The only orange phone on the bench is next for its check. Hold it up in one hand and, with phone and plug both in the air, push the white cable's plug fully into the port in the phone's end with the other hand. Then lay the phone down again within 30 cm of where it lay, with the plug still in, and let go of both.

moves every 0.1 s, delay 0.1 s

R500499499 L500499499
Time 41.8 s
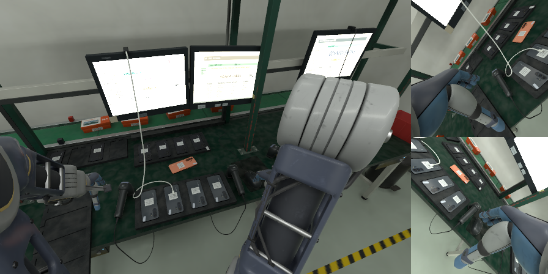C537 R556645361500600500470500596081t513490603i518589604m503590605r489590602e540530301 L415631348500600500530500404081t513510603i518411604m503411605r489410602e449527272

R500501499 L500501499
R500506499e500507500 L500506499e500507500
R500513499e500514499 L500513499e501514499
R501518499e500520499 L500519499e500520499
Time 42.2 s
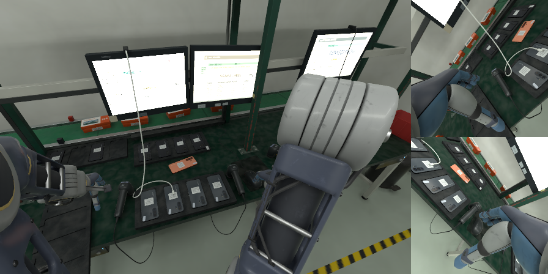C538 R554647357500600500470500595081t513490603i518589604m503590605r489590602e539531298 L413633343500600500530500405081t513510603i518411604m503411605r489410602e448528269

R501522499e501522502 L500523498e498522501
R500526499e503523505 L500526498e497522503
R500524499e502522503 L501523499e498521502
R500520498e500521500 L501520499e500521500
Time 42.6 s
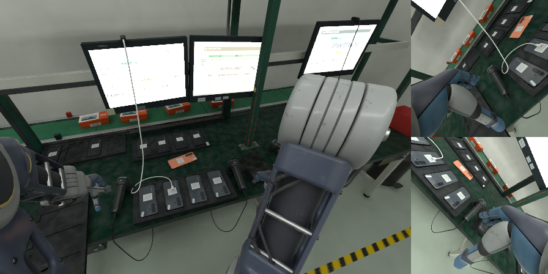C538 R553650357500600500470500595081t513490603i518589604m503590605r489590602e539533299 L412636343500600500530500405081t513510603i518411604m503411605r489410602e447529269

R500519498e499520499 L500519499e501521500
R500520499e500521500 L500520499e500521500
R500520499e500521500 L500520499e500521500
R500520499e500521501 L500521498e500521501
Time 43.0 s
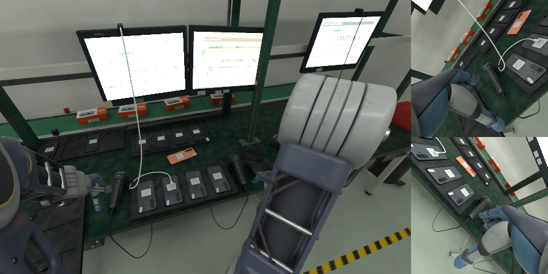C539 R556649355500600500469500595081t513490603i518589604m503590605r489590602e541533297 L415636340500600500531500405081t513510603i518411604m503411605r489410602e450529267

R500519499e500520500 L500520499e500520500
R500519499e500520500 L501519499e500520500
R501519499e500520500 L500519499e500520500
R500519499e500520500 L500519499e500520500
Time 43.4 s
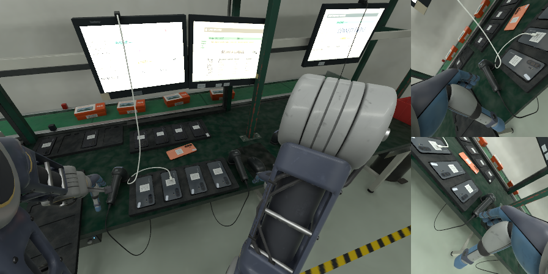C537 R554646357500600500469500595081t513490603i518589604m503590605r489590602e539529299 L413632343500600500531500405081t513510603i518411604m503411605r489410602e447526269

R500517499e499520498 L500517499e501520499
R500512499e496518495 L500512499e504519496
R501506500e497510496 L501506499e503511497
R500501500
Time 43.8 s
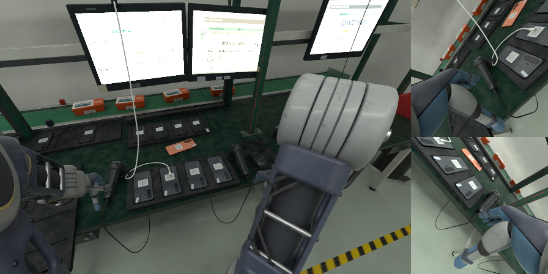C538 R548645359500600500470500596081t513490603i518589604m503590605r489590602e532530300 L406632346500600500530500404081t513510603i518411604m503411605r489410602e441527271

hold
hold
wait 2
Rm500498500
Ri498500500m500483498r500489501
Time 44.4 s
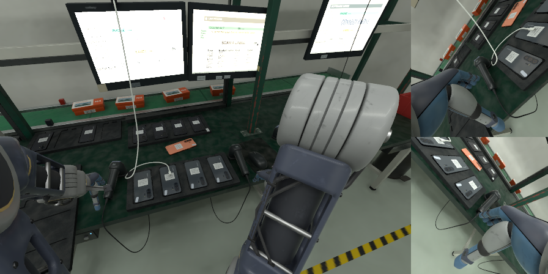C538 R548645359500600500470500596081t513490603i518589604m503590605r489590602e532530300 L407631346500600500530500405081t513510603i518411604m503411605r489410602e441527271

Ri496500500m500460486r500467495
Ri496500500m501453466r501449473
Ri497500500m502468462r502458459
Rm501488473r502480461
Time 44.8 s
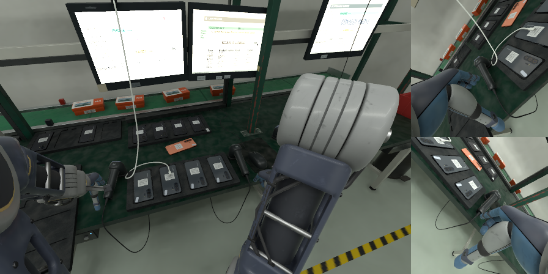C538 R548645359500600500470500596063t513490603i514589604m504542581r490544586e532530300 L407631346500600500530500405081t513510603i518411604m503411605r489410602e441527271

hold
hold
L502499503
L506500508
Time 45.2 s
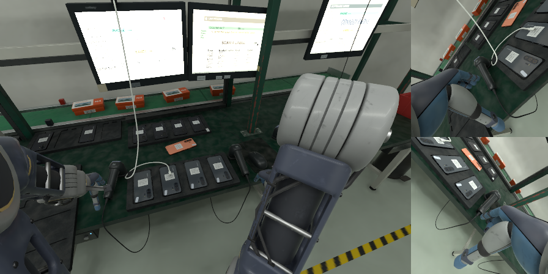C538 R548645359500600500470500596061t513490603i513589604m505537563r492534556e532530300 L407631346500600500530500405081t513510603i518411604m503411605r489410602e441527271

L512500515500499500500
L517500521
L521501527501498499500
L524502531
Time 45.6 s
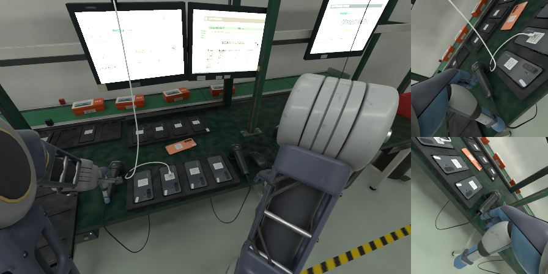C538 R548645359500600500470500596061t513490603i513589604m505537563r492533556e532530300 L412632354500600500531500405081t513510603i518411604m503411605r489410602e442528275

L526501533500498500500e520507527
L528501535500498500500e527509528
L530501539e533512531
L532502540501498499500e538515532
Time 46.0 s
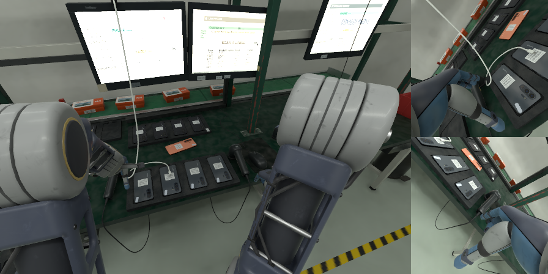C538 R548645359500600500470500596061t513490603i513589604m505537563r492533556e532530300 L424633369501600500533500406081t513510603i518411604m503411605r489410602e449531286

L532502540501497499500e539518531
L531503541e539522530
L529503543501498500500
L527504544501498499500
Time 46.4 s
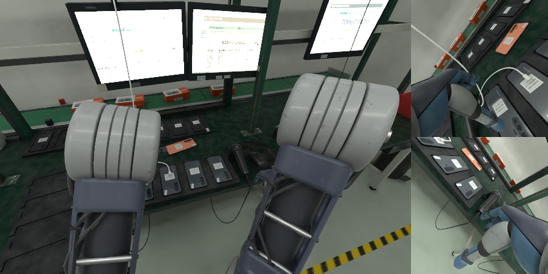C538 R548645359500600500470500596061t513490603i513589604m505537563r492533556e531530300 L437634387502600501536500407081t513510603i518411604m503411605r489410602e466538299

L524506545501498499500
L520508546501497499500
L520509547
L518509547501498499500
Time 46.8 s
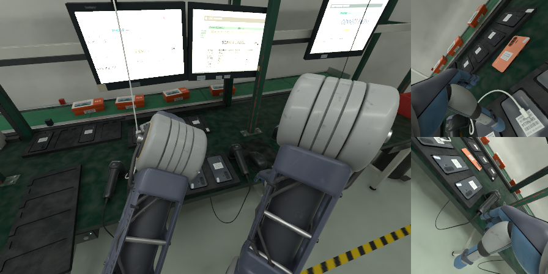C538 R548645359500600500470500596061t513490603i513589604m505537563r492533556e531530300 L447637407503600501540500408081t513510603i518411604m503411605r489410602e479552312

L516508547501497499500
L516509547501497499500
L516511546501498500500
L513514542501498500500
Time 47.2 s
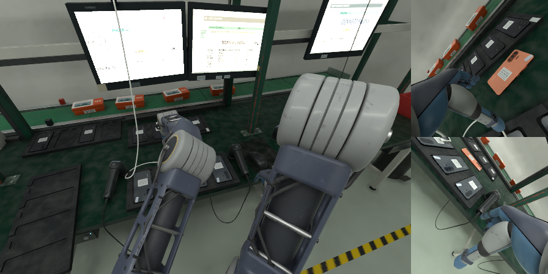C538 R548645359500600500470500596061t513490603i513589604m505537563r492533556e531530300 L455642428504600502543500410081t513510603i518411604m503411605r489410602e484571326

L510517537
L507520532501499499500
L504521526
L501520519
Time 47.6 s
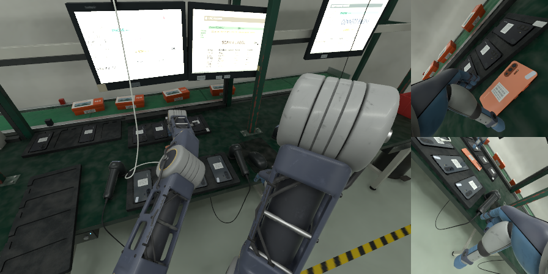C538 R548645359500600500470500596061t513490603i513589604m505537563r492533556e531530300 L459650443504600502545499411081t513510603i518411604m503411605r489410602e478592337

L500516513
L499511507
L500505503
L500501501
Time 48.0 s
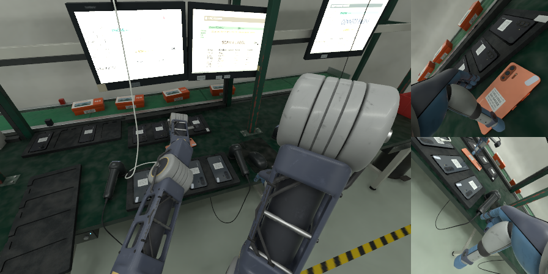C538 R548645359500600500470500596061t513490603i513589604m505537563r492533556e531530300 L459657448505600502545500411081t513510603i518411604m503411605r489410602e469604342

hold
R500499499
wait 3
L500498498
hold
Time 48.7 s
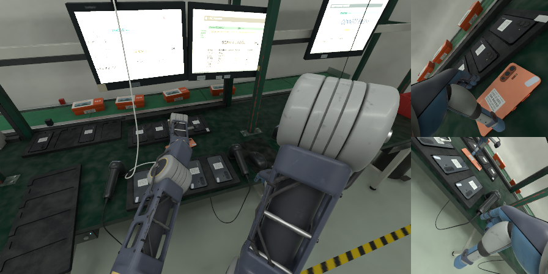C538 R548645359500600500470500596061t513490603i513589604m505537563r492533556e531530300 L459657449505600502545500411081t513510603i518411604m503411605r489410602e468606342

L500498498
hold
hold
L500504499
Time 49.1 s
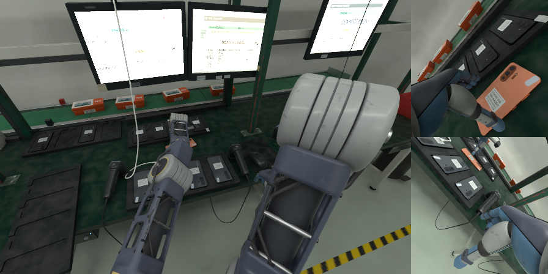C538 R548645359500600500470500596061t513490603i513589604m505537563r492533556e531530300 L459657449505600502545500411081t513510603i518411604m503411605r489410602e469605342

L499510500
L499515500
L499518500
L499516499
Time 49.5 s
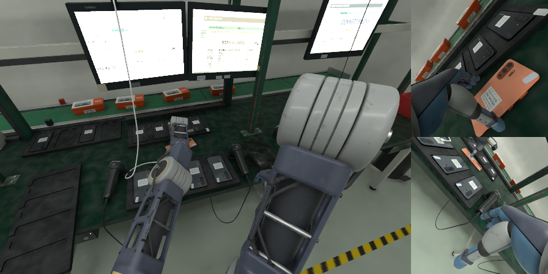C538 R548645359500600500470500596061t513490603i513589604m505537563r492533556e531530300 L459662449505600502545500411081t513510603i518411604m503411605r489410602e469607342

L499513499
L500509499
L500507499
hold
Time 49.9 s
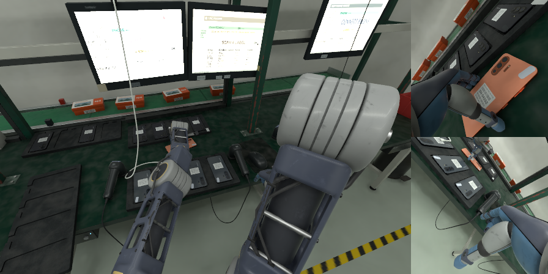C538 R548644359500600500470500596061t513490603i513589604m505537563r492533556e531530300 L458668449505600503545500411081t513510603i518411604m503411605r489410602e468611343

L500503498
hold
hold
L499501498t500496501i500505501m501506500r500505500
L499500498
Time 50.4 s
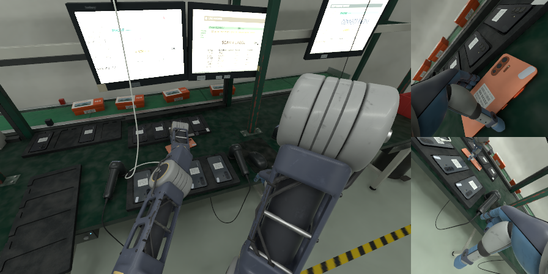C538 R548645359500600500470500596061t513490603i513589604m505537563r492533556e531530300 L458668449504600503545501411081t513510603i518411604m503411605r489410602e468611343

Lt500496501i500506501r500505500
Lt500494500i500505500m500507501r500505500
Lt500494500i500505500m500507501r500505500
Lt500497500i500499500r500505500
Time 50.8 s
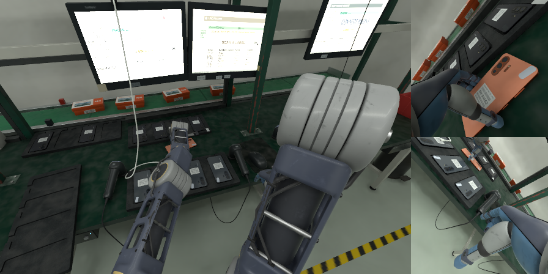C538 R548645359500600500470500596061t513490603i513589604m505537563r492533556e531530300 L458668449504600503545501411076t513505605i518418605m504415605r490417602e468611343

Lt500501500r500505500
Lm500506500r500500501
Lr500499500
Lm500506501
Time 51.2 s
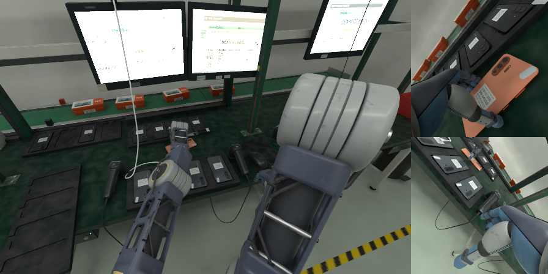C538 R548645359500600500470500596061t513490603i513589604m505537563r492533556e531530300 L458668449504600503545501411076t513506604i518417605m504418605r489419602e468611343

Lm500502501
Lt500487502i500506501m500504501r500501500
Lt500475501i500512501m500508500r500503500
Lt501467499i499517501m500511500r500505501
Rt500505501i500495501 Lm500512500
Rt500510499i500489497 L500500498
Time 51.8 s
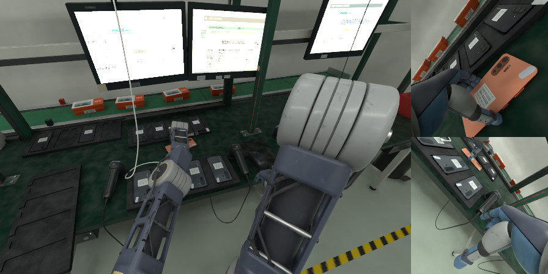C538 R548645359500600500470500596061t513490603i513589604m505537563r492533556e531530300 L458668449504600503545501411071t513502605i518419606m504419605r489419602e468611343

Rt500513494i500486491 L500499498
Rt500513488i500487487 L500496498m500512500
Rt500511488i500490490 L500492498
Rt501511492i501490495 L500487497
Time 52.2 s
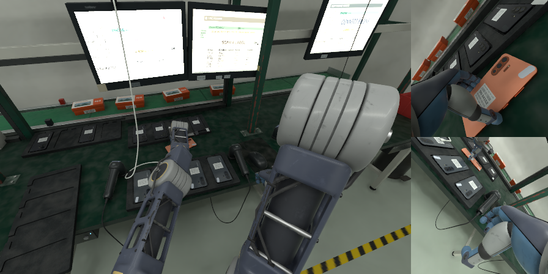C538 R548645359500600500470500596034t513506596i513570594m505537563r492533556e531530300 L458667449504600502545500411070t514502605i517419605m503419605r489419603e468611343

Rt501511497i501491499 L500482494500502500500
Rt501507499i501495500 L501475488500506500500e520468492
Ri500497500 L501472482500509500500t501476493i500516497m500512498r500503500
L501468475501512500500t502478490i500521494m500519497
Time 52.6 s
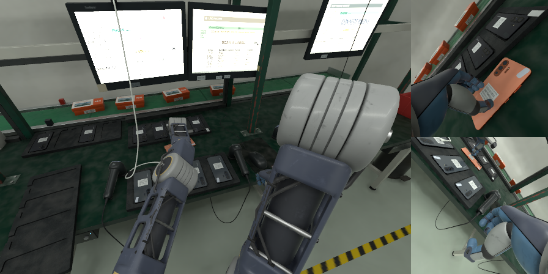C538 R548645359500600500470500596019t514517591i514561591m505537563r492533556e531530300 L459659446505600502540500408029t514474604i517434607m503430605r489423603e473602341

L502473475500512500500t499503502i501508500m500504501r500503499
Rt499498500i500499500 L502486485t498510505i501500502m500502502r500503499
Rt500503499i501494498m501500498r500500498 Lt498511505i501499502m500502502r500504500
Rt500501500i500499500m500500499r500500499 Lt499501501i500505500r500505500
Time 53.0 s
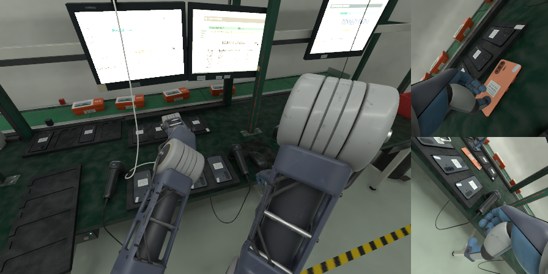C538 R548645359500600500470500596018t514517591i514559591m505537563r492533556e531530300 L459651438505600502528500404016t513471604i517445606m503440605r489427602e478584335

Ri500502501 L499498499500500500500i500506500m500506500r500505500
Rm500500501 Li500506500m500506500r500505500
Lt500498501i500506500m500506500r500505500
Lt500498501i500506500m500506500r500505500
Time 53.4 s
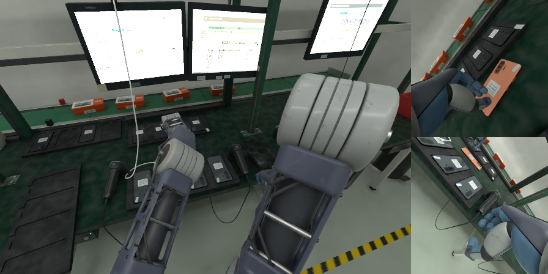C538 R548645359500600500470500596017t514519591i514560592m505537562r492533555e531530300 L459651438505600502528500404008t513470604i518452606m503447606r489433602e478584335

Lt500497500i500505499m500506499r500505500
Lt500498500i500502500m500502500r500510500
L500499500t500514500i500483500m500487500r500501500
L500500501500499500500t500527500i500473500m500478500r500488500
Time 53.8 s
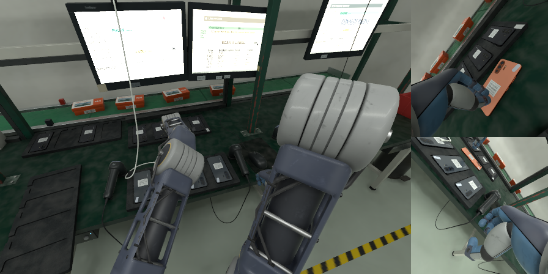C538 R548645359500600500470500596017t514519591i514560592m505537562r492533555e531530300 L459651438505600502528500404002t513468605i518456606m503452605r489442602e478584335

L499501503500498500500t500535500i500470501m500467500r500477501
L499503505500497500500t500530498i500468498m500473501r500477500
L498503506500497500500m500480499r500484499
L498503507500497500500t500508498r500490499
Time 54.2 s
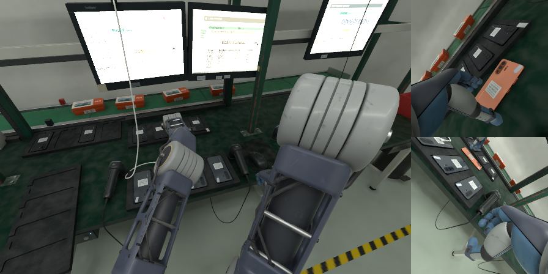C538 R548645359500600500470500596017t514519591i514560592m505537562r492533555e531530300 L459652440505600501531500405076t513506605i518417606m503417607r489418603e477587336

L498503507501496500500r500494499
L499504507501496500500
L498504507500496500500
L498505507500496500500
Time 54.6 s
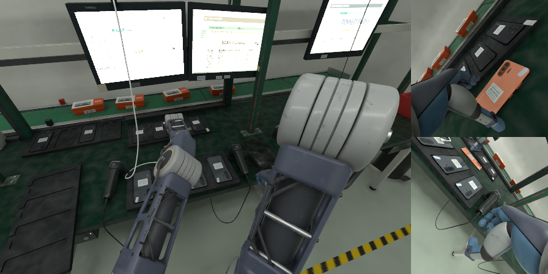C538 R548645359500600500470500596017t514519591i514560592m505537562r492533555e531530300 L458654444505600502536500407081t513510603i518411604m503411605r489410602e476593338

L498504507500496500500
L499503507500497500500
L498503507500497500500
L498503507501497500500
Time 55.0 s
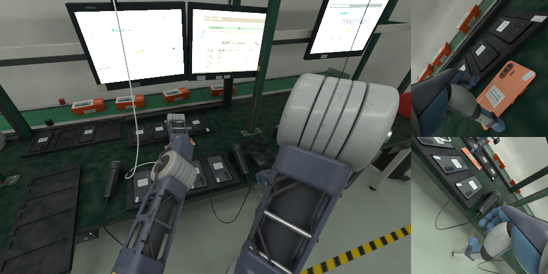C538 R548645359500600500470500596017t514519591i514560592m505537562r492533555e531530300 L457656447504600502541500409081t513510603i518411604m503411605r489410602e472600341

L499503505501497500500
L500502502500498499500
L500500501
hold
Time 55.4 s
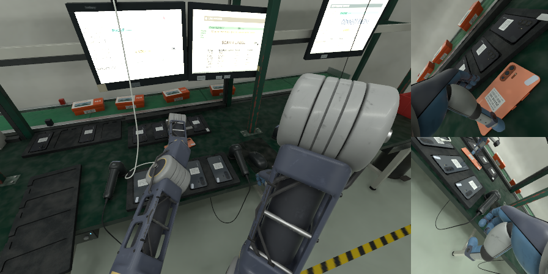C538 R548645359500600500470500596017t514519591i514560592m505537562r492533555e531530300 L457658449505600502545500410081t513510603i518411604m503411605r489410602e467606342

L500499499
hold
hold
L499502499
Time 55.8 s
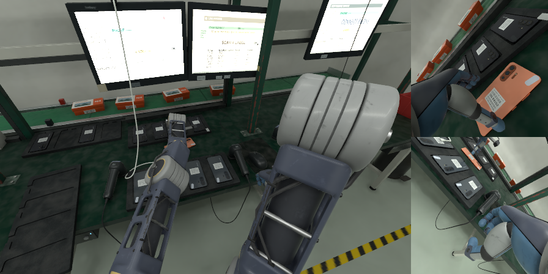C538 R548645359500600500470500596017t514519591i514560592m505537562r492533555e531530300 L457658450505600502544500410081t513510603i518411604m503411605r489410602e466607343

L497506499500499501500
L495512499
L495516499500499500500
L496516498500499500500
